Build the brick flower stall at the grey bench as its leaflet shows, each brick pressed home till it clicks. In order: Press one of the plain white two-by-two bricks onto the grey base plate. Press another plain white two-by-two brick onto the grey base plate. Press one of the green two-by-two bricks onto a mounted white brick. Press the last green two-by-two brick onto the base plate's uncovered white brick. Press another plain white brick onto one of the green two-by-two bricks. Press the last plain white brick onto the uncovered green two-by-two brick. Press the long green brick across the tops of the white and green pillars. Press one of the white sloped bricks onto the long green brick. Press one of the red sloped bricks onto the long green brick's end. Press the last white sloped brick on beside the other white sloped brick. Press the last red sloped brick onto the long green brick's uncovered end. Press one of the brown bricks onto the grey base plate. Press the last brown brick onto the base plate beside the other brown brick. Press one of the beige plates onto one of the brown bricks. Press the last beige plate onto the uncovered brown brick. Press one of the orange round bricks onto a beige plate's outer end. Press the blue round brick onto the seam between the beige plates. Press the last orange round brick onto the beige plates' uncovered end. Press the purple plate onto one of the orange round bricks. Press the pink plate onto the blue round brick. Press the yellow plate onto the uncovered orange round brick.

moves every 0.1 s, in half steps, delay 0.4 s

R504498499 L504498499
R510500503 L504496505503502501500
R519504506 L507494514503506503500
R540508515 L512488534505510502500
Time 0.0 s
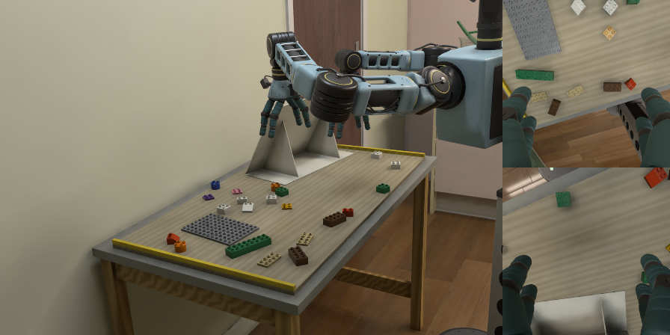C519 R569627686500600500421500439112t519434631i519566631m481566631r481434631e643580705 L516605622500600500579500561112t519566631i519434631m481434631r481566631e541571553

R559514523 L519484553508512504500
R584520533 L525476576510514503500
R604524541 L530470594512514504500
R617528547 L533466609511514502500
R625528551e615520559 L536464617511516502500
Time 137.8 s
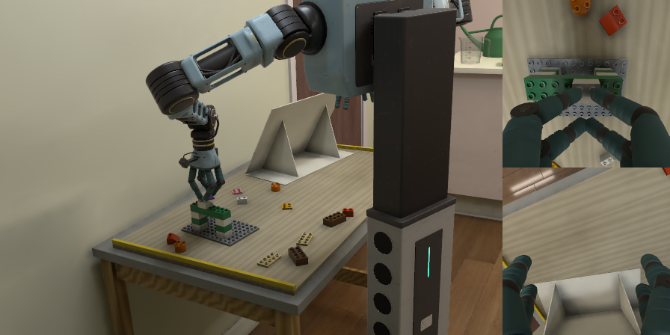C519 R578609706500600500421500439112t519434631i519566631m481566631r481434631e651541694 L458648619498600499422499563007t519512630i519488630m481495628r481505628e452560551

L501518497t500482492i500525487m500518490r500482490
L499510498t500491496i500514494m500507496r500493496
L499504498t500501500i500501500m500494502r500506502
L499502498t500504501i500496501m500489503r500510503
L499494498t500505502
L499482498t500505502i500495502
L496474495502506499500i500495502r500503501
L490470489502516499500t500500499i500498501
L477476483500528500500t500499500i500501500
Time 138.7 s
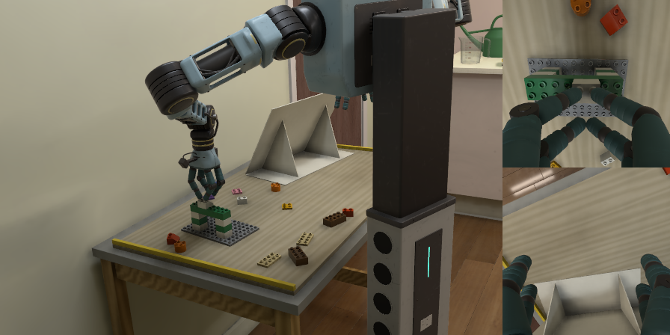C519 R577609706500600500421500439112t519434631i519566631m481566631r481434631e651541694 L458648619499600499422500563008t519512630i519487630m481490629r481509629e452560551

L461488474500538500500t500499500
L448500468500544500500
L436512459500546500500
L431524455500548500500
L431538455500546500500
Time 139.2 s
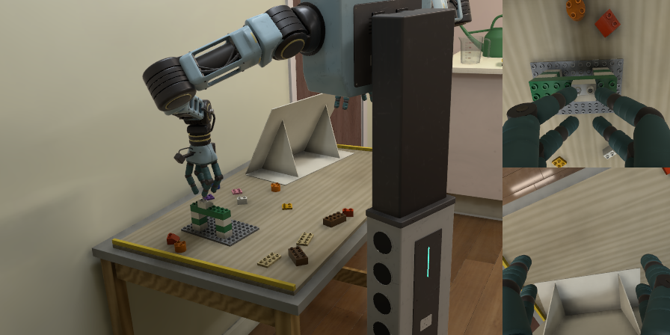C519 R577609706500600500421500439112t519434631i519566631m481566631r481434631e652541694 L456644617500600500427500569017t519516631i519483632m481484631r481515631e452557548

L441548462500546500500
L455558469501548502500
L471560479501548502500
L483556487501548502500
L491546493501544502500
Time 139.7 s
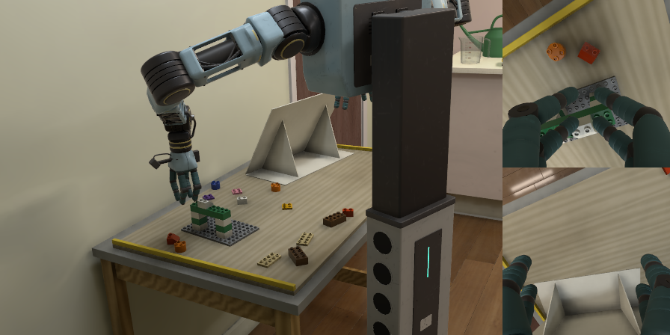C519 R577609706500600500421500439112t519434631i519566631m481566631r481434631e651541694 L443647610500600500454501589015t519516631i519484631m481484631r481515631e452554544

L499536496500540500500
L501522497500530500500
hold
hold
hold
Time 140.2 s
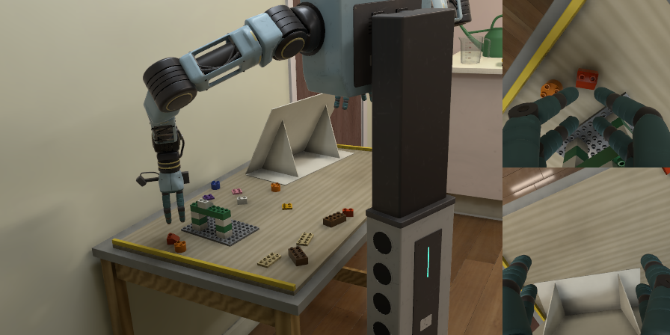C519 R577609706500600500421500439112t519434631i519566631m481566631r481434631e651541694 L436659605500600500487500599015t519516631i519484631m481484631r481515631e453558547

hold
L499508498
L499518498503500501500
L499526498
L499530498
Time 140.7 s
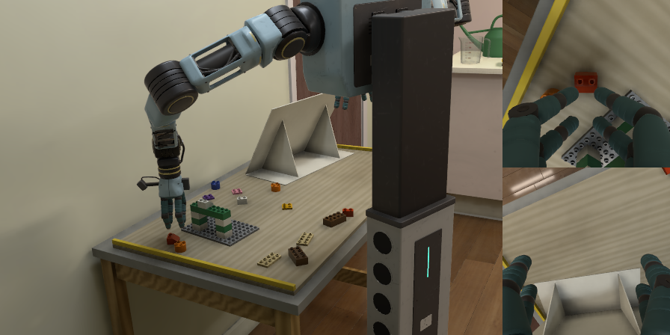C519 R577609706500600500421500439112t519434631i519566631m481566631r481434631e651541694 L436662605500600500500500600015t519516631i519484631m481484631r481515631e453559548

L499528498
L501524497t500494500i500506500m500505500r500495500
L501516497
L502510499m500505500r500495500
Lt500497498i500506498m500504498r500495498
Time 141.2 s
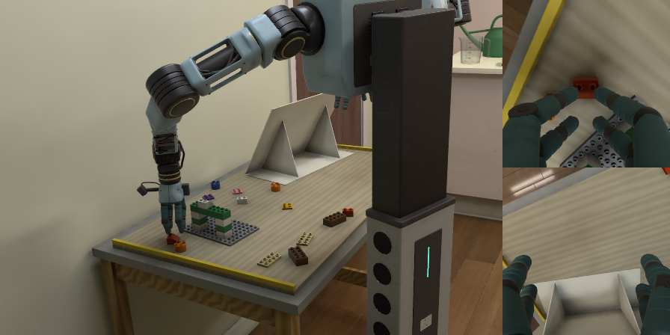C519 R577609706500600500421500439112t519434631i519566631m481566631r481434631e651541694 L435667605500600501500499600015t519516631i519484631m481484631r481515631e453561549

L501508497t500492497i500512495m500510496r500490496
Lt500489495i500516492m500513493r500487493
L502504499i500516493m500510495r500490495
L501494497t500490496
L501482497499498498500t500489495m500508496r500491496
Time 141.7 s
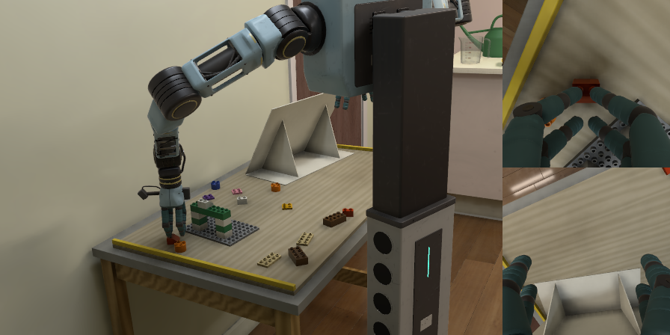C519 R577609706500600500421500439112t519434631i519566631m481566631r481434631e651541694 L435669605499600501500499600007t519512631i519488631m481490630r481509630e454563550

L502462499499490498500m500509496
L503444501500478500500
L508428505500466500500
L515418512500460500500i500518492r500491495
L524414525500456500500
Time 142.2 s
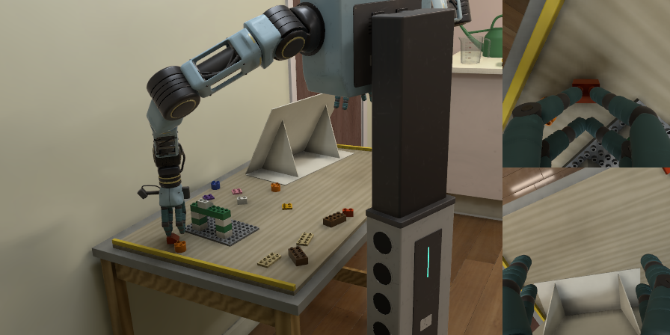C519 R577609706500600500421500439112t519434631i519566631m481566631r481434631e651541694 L435667605500600500499500600007t519511631i519488631m481494628r481505629e453563550

L533414537500454500500
L544424550499452498500e492482507
L551436558499452498500
L551450560500454500500
L549464554500454500500
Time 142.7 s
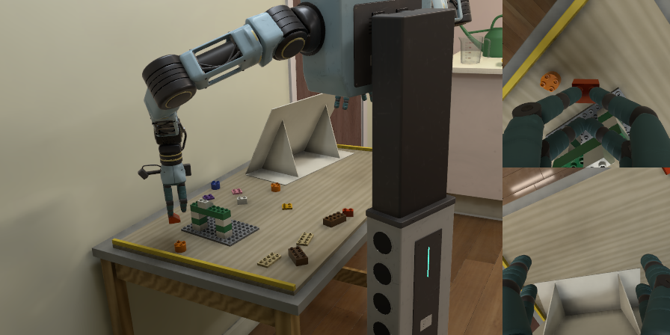C519 R577609706500600500421500439112t519434631i519566631m481566631r481434631e651541694 L438652608499600500474499597007t519511631i519487631m481494629r481505629e453556545

L542480545500454500500
L534494535502454499500
L521508522502458499500
L510514511500464500500
L505512502499476498500
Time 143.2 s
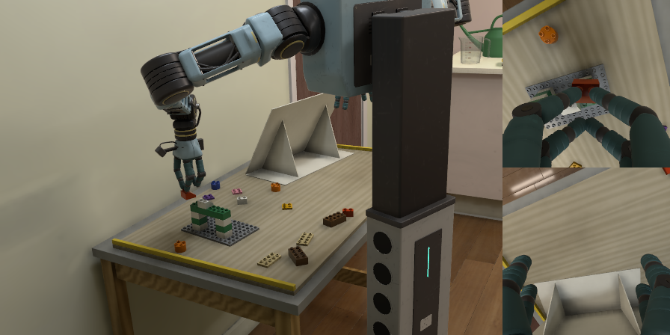C519 R577609706500600500421500439112t519434631i519566631m481566631r481434631e651541694 L448640620499600500442499582007t519511631i519487631m481494628r481505628e451555548

hold
hold
hold
L502504499
L502510499501500502500
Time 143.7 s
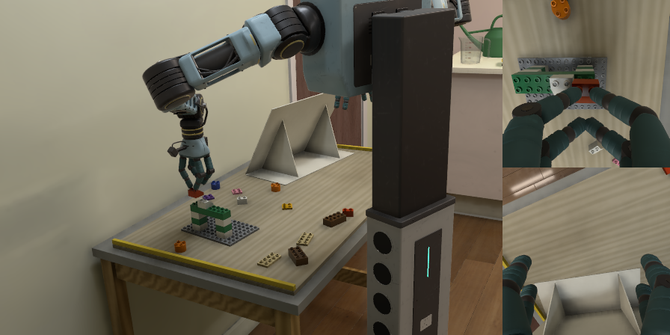C519 R577609706500600500421500439112t519434631i519566631m481566631r481434631e651541694 L451641624500600500423500564007t519511631i519487631m481494628r481505628e451558552

L501516497
L501520497
L503520497
L503518497
L503512497
L501508497
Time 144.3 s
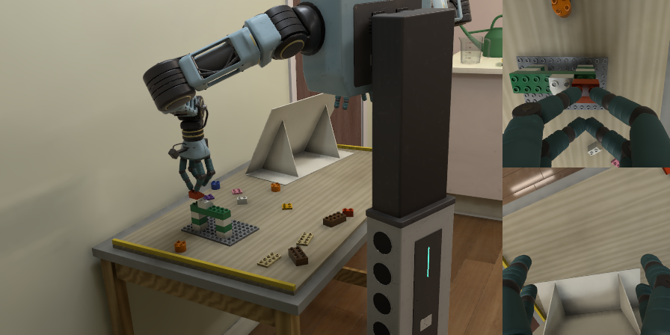C519 R577609706500600500421500439112t519434631i519566631m481566631r481434631e651541694 L452643624499600500422500563007t519511631i519487631m481494628r481505628e451559553

L502508499
L504508501
L501506497
L500504494
L501502497
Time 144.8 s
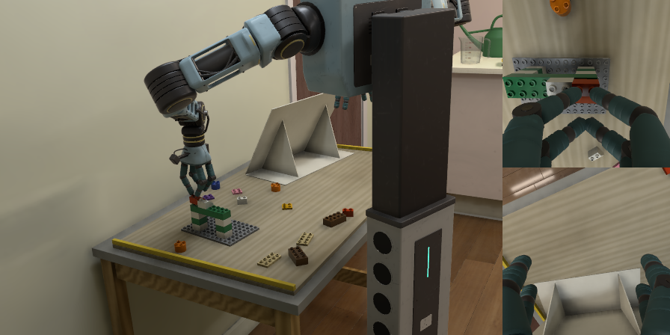C519 R577609706500600500421500439112t519434631i519566631m481566631r481434631e651541694 L452647623499600500422499563007t519511631i519487631m481494628r481505628e452560553

L502500499t500488495i500519491m500510495r500490495
L503504501
L502512499
L504516499
L504520499
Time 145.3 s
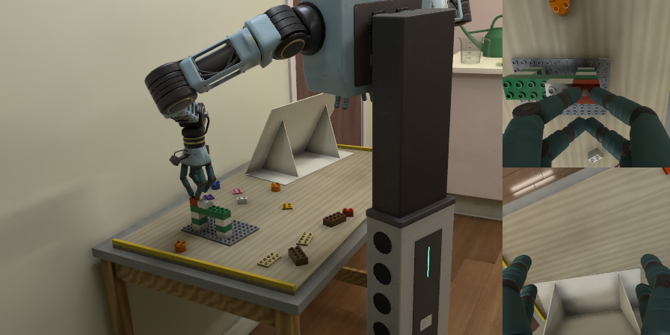C519 R577609706500600500421500439112t519434631i519566631m481566631r481434631e651541694 L452647623499600500422499563007t519511631i519488631m481494628r481505628e452561554

L506522498
L504522499m500511495r500489495
Lt500486494i500519491m500512494r500488494
L504522499i500520491m500513494r500487493
Lt500485494i500521490m500513493r500486493
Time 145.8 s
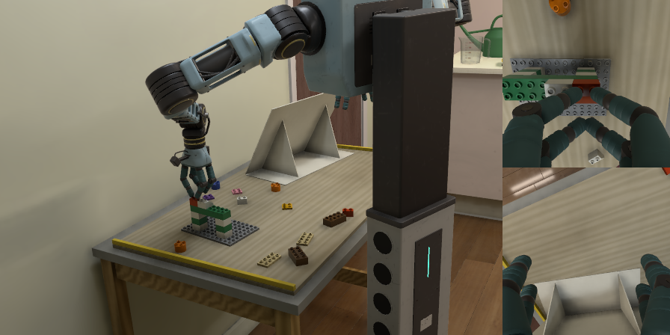C519 R577609706500600500421500439112t519434631i519566631m481566631r481434631e651541694 L452648624499600500422499563007t519512631i519488631m481494628r481505628e452561554

Lt500484493i500522489m500514492r500486492
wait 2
L501514497t500486494i500520491m500512494r500488493
L499508498t500493497i500511496m500503498r500497498
L499504498t500501500i500500499m500494502r500507502
L499498498t500504501i500496501m500490503r500510503
L499488498t500505501i500495501r500509502
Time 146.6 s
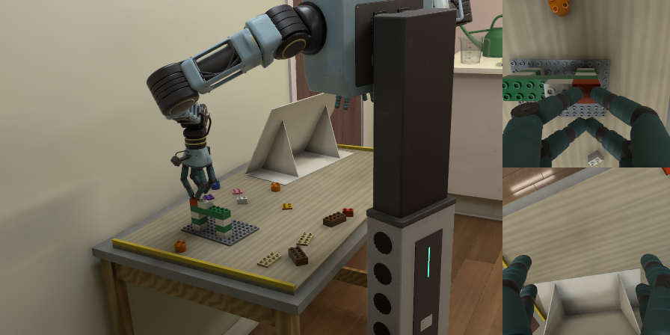C519 R578609706500600500421500439112t519434631i519566631m481566631r481434631e651541694 L452648624497600499422498563007t519512631i519488630m481494628r481505629e452562555

L502478499501498497500t500506501
L511472513502490499500t500502500
L522476530502482499500i500499500
L536490557500476500500t500499500i500501500
L548506580500470500500i500501500
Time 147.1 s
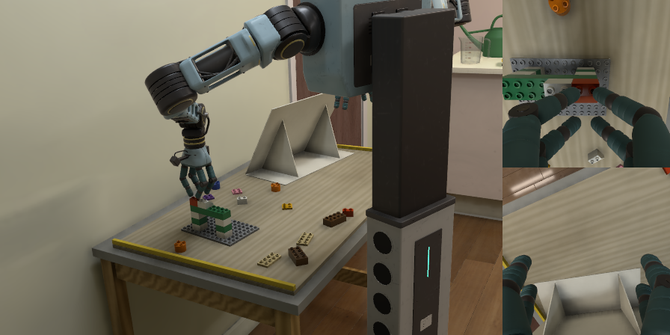C519 R577609706500600500421500439112t519434631i519566631m481566631r481434631e651541694 L452647624499600500422499563014t519515631i519485631m481486631r481514631e452561554

L559520600500466500500
L567528610500466500500e522552607
L569532613500466500500
L569534613503466501500
L570536611503464501500
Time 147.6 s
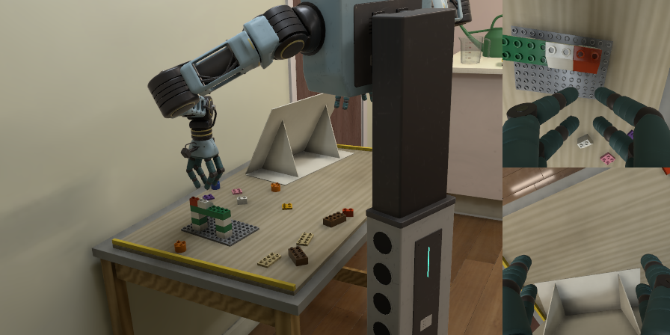C519 R577609706500600500421500439112t519434631i519566631m481566631r481434631e651541694 L458645634500600500414500550016t519516631i519484631m481484631r481516631e452564560

L567538610503464501500
L560540595503464501500
L549542578503466501500
L532542552503468501500
L517536528503474501500
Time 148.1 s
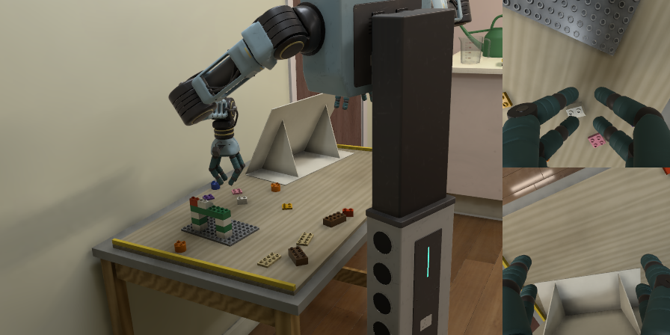C519 R577609706500600500421500439112t519434631i519566631m481566631r481434631e651541694 L472653658500600499403500526016t519516631i519484631m481484631r481516631e459575584

L505524509503482501500
hold
hold
L499502496500500500500
L499500498
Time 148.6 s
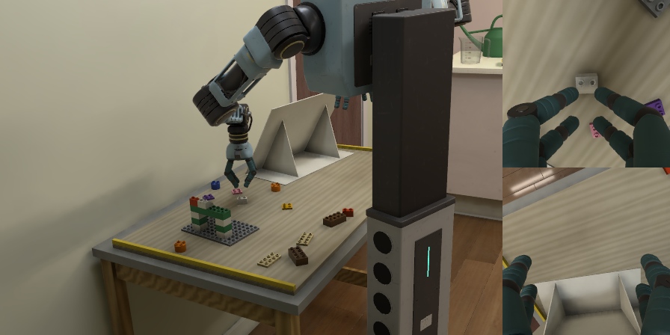C519 R577609707500600500421500439112t519434631i519566631m481566631r481434631e652541694 L480661672499600499400499503015t519516631i519484631m481484631r481516631e471580600

hold
hold
L499508496
L497516497502498499500
L496524495
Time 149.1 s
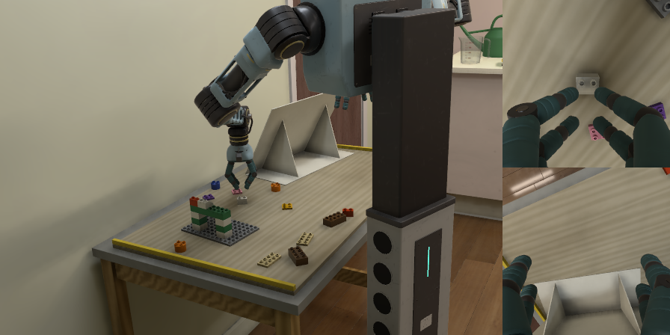C519 R577609706500600500421500439112t519434631i519566631m481566631r481434631e652541694 L481662672499600500400499501015t519516631i519484631m481484631r481516631e472581601

L497528497
L499526496
L499522498t500495500i500505500m500505500r500495500
L499516498
L499510498t500495500i500505500m500505500
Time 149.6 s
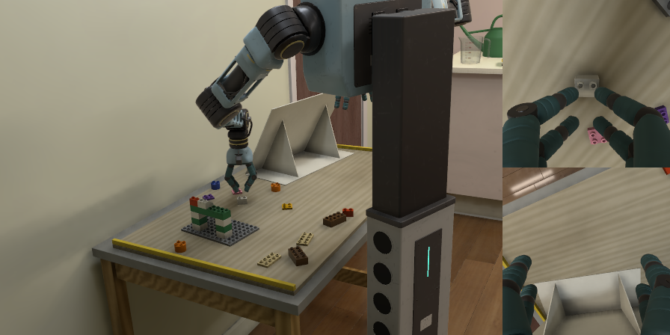C519 R577609706500600500421500439112t519434631i519566631m481566631r481434631e652541694 L480665672500600500400500500015t519516631i519484631m481484631r481516631e473582601

L501506497t500497499i500503499m500504499r500497499
Lt500493497i500511496m500511495r500490496
Lt500488495i500518492m500517492r500484492
L499504498t500488495i500518492
L499494498m500511494
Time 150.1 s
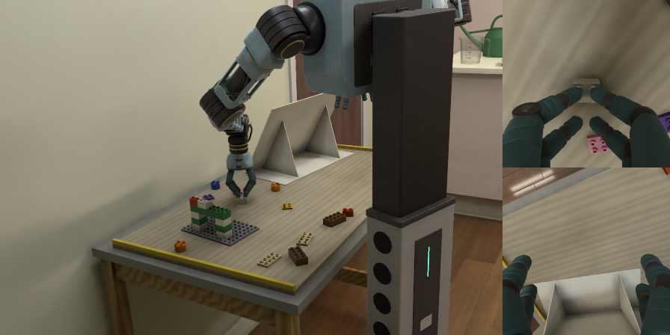C519 R577609706500600500421500439112t519434631i519566631m481566631r481434631e652541694 L480669672500600500400500500008t519512631i519488631m481489631r481511631e475583602

L499478496i500517492r500489495
L500452494502506499500
L498426488500514500500t500489495m500510495r500490495
L493410469499522498500i500516492
L487404445499528498500m500509495
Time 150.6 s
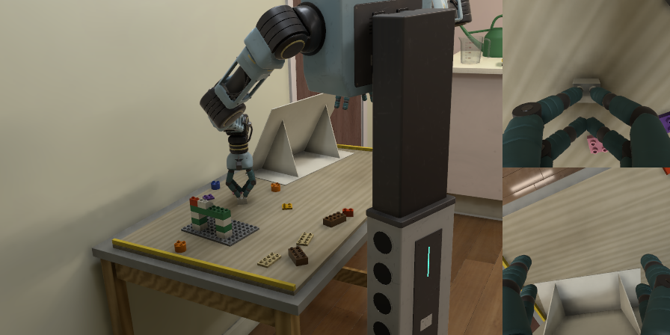C519 R577609706500600500421500439112t519434631i519566631m481566631r481434631e651541694 L480669672500600500400500500007t519512631i519488631m481495629r481506629e475583602

L478416415499530498500
L471432391499532498500
L470450375497532499500
L467460367497532499500t500489495i500518491m500511494r500489494
L466468365497532499500
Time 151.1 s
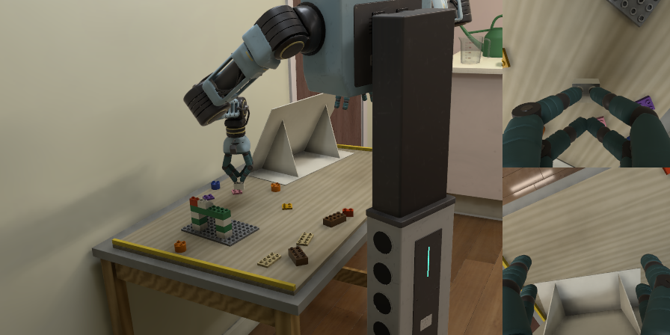C519 R577609706500600500421500439112t519434631i519566631m481566631r481434631e652541694 L479652667500600501401500513007t519511631i519488631m481495629r481506629e466579595

L466470365497532499500
L466472365497532499500
L468476369497532499500
L471484383498530501500
L477496400498530501500
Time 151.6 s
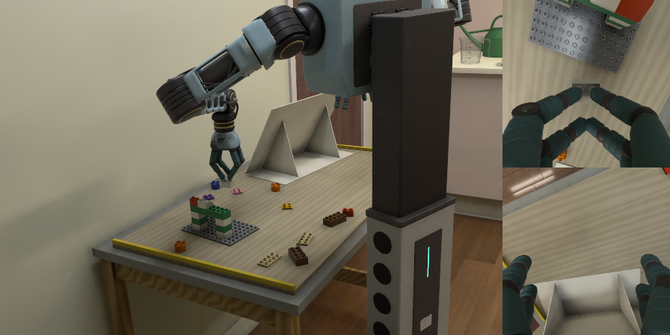C519 R577609706500600500421500439112t519434631i519566631m481566631r481434631e652541694 L471642641500600501406500535007t519511631i519488631m481495629r481506629e454570571

L486510431497528499500
L492520460497524499500
L496518482499516498500
L500510494500508500500
hold
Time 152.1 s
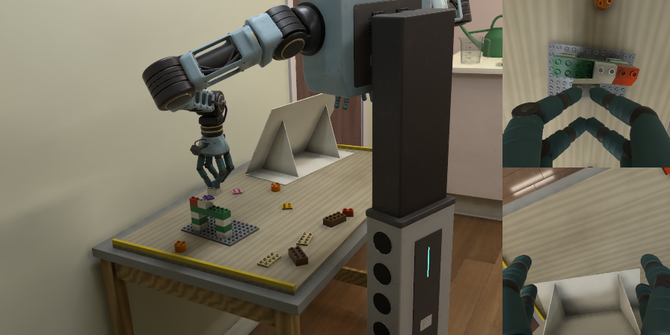C519 R577609706500600500421500439112t519434631i519566631m481566631r481434631e651541694 L465639616500600501417499556007t519511631i519488631m481495629r481506629e452557547

L501500497
hold
hold
L502504499
L502510499
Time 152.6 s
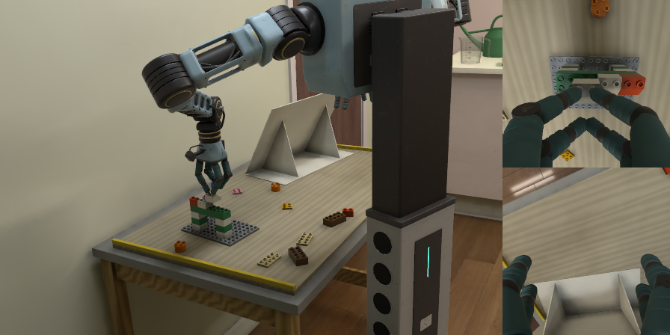C519 R577609706500600500421500439112t519434631i519566631m481566631r481434631e651541694 L464641613500600500422500563007t519511631i519488631m481495629r481506629e453555544

L502516499
L502520499
L500520500
L500518500
L500514500
L502510499
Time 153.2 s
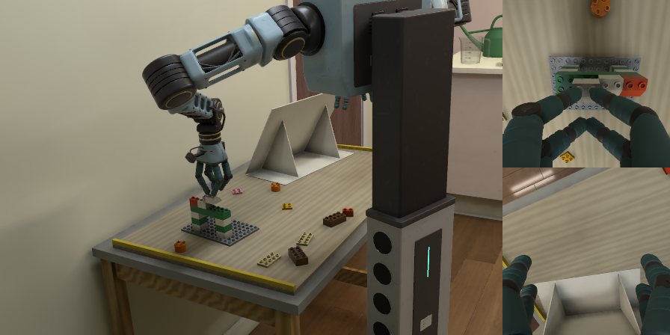C519 R577609706500600500421500439112t519434631i519566631m481566631r481434631e651541694 L464643613500600500422500563007t519511631i519488631m481495629r481506629e453556545

L502508499
L502506499
L499506498
L498504494t500488495i500519491m500512494r500488494
L499502498
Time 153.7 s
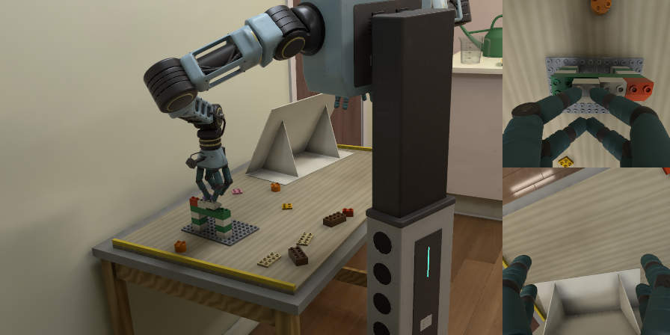C519 R577609706500600500421500439112t519434631i519566631m481566631r481434631e651541694 L464647614500600500422500563007t519511631i519488631m481495629r481506629e453558546

L502500499i500520490m500513493
L504504501r500487494
L504510499
L504516499
L506522498
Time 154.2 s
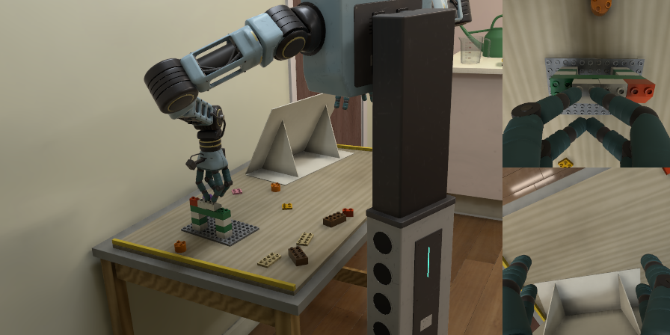C519 R577609706500600500421500439112t519434631i519566631m481566631r481434631e651541694 L464647613500600500422500563007t519511631i519488631m481495629r481506629e453558546

L506522498
L505524496
Lt500486494i500521490m500514492r500486492
Lt500485493i500522489m500516491r500484491
Lt500483493i500524488m500517490r500483490
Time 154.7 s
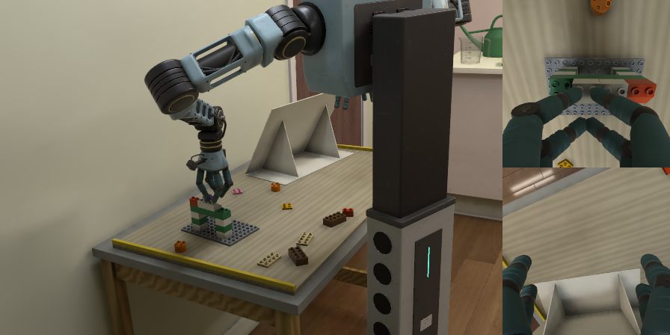C519 R577609706500600500421500439112t519434631i519566631m481566631r481434631e651541694 L464648614499600500422500563007t519512631i519488630m481495629r481506629e453559546

Lt500482492i500525487m500518489r500482489
Lt500481492i500526486m500520488r500480488
Lt500481491i500527485
L501518497t500483492i500524487m500518489r500482489
L499510498t500491496i500514494m500507496r500493496
L499506498t499500500i500501500m500494501r500506501
L499502498t500503501i500496501m500489502r500510502
L499494498t500504501i500495501
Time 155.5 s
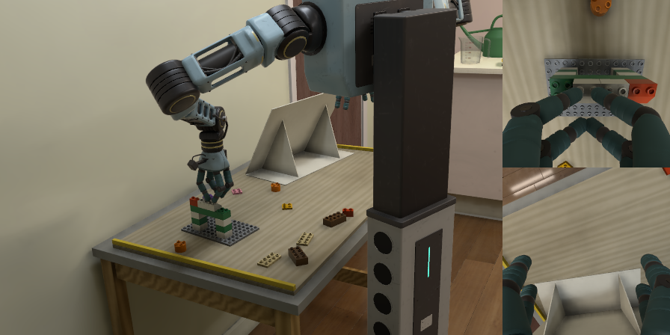C519 R578609706500600500421500439112t519434631i519566631m481566631r481434631e651541694 L465648614498600499423499563008t519512630i519488630m481495628r481505628e453559547

L499484498t500505502i500494502m500493502r500506502
L509472501m500497501
L523464511t500501501i500499501
L547468524t500499500e495504521
L572476540
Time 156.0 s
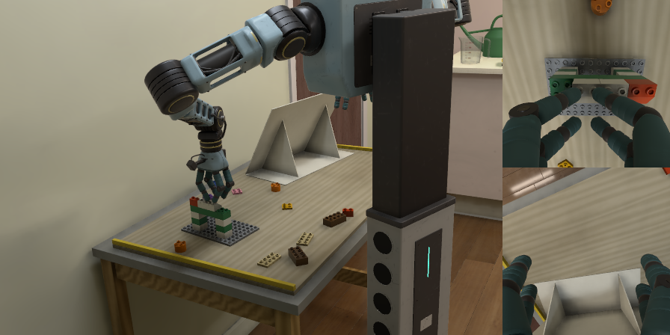C519 R577609706500600500421500439112t519434631i519566631m481566631r481434631e651541694 L464648614500600500422500563013t519515631i519486630m481486630r481514630e453559546

L593486551
L608492559
L616496562
L619498563
L620500563
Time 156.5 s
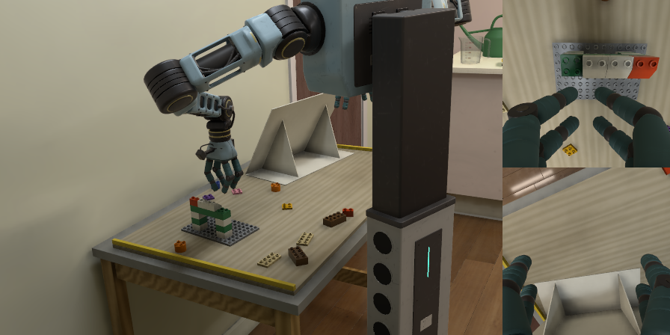C519 R577609706500600500421500439112t519434631i519566631m481566631r481434631e651541694 L473642618500600500422500563016t519516632i519483632m481484631r481516631e452559548

L620500563e537560603
L619498563
L619498565
L619498563
L620500563
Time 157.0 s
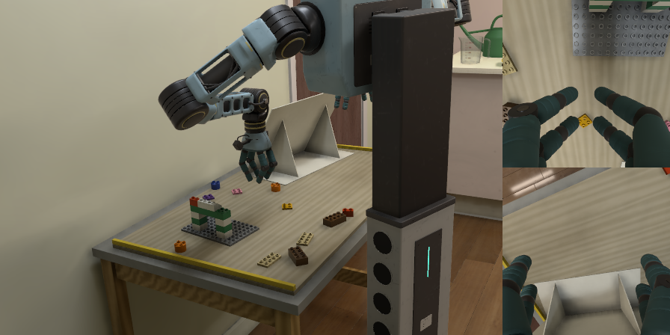C519 R577609706500600500421500439112t519434631i519566631m481566631r481434631e651541694 L497642632500600500422500563016t519516632i519484632m481484631r481516631e456573566

L618498562
L616498562
L610498556
L597498550
L576498540
